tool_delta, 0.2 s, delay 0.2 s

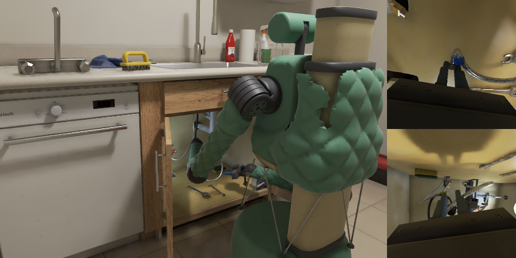R 236 813 1759, -62 38 68, -63 27 -73, 20. L 21 861 1844, -5 100 0, 49 3 -87, 15. Base. Camera 906, 0 28 96, 100 -1 0

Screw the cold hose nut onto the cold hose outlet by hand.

R500500500 L504491499499496553485 B500500500
